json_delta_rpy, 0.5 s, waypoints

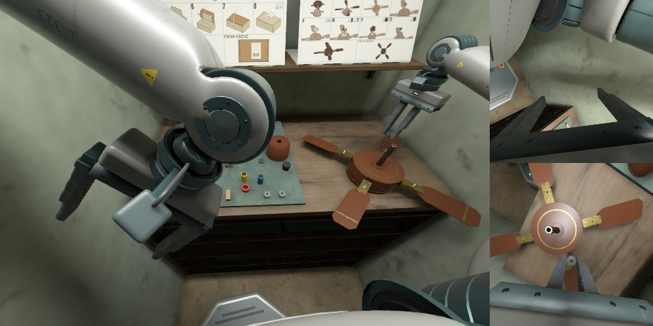R 546 -639 158, -1 2 -100, 98 22 0, 24. L 276 147 290, 2 71 -70, 30 67 68, 128. Base. Camera 133 -19 556, 67 -13 -73, -19 -98 0

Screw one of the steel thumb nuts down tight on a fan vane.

{"right": {"position": {"x": 3.3, "y": -62.2, "z": -60.5}, "rotation": {"roll": -1.0, "pitch": -0.3, "yaw": -4.5}, "grip": 0.00}, "left": {"position": {"x": -0.1, "y": -0.2, "z": 0.1}}, "base": {"forward": 0.2, "left": -0.1, "turn_left": 0.0}}
